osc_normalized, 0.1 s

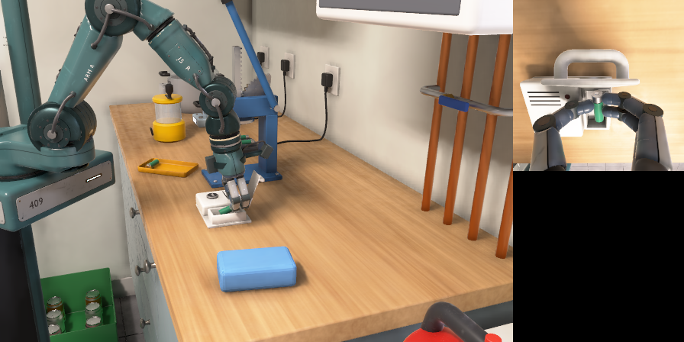R 477 166 941, 9 10 -99, 72 -69 0, 9, tips 0 -13 108, 10 10 109, -10 10 109. Camera 913 -640 1345, -41 85 -34, 90 44 0

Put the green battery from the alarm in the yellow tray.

[-0.028, -0.026, 0.078, 0.024, -0.024, 0.000, 1.00, 0.000, 0.000, 0.000, 0.000, 0.000, 0.000, 0.000, 0.000, 0.000]
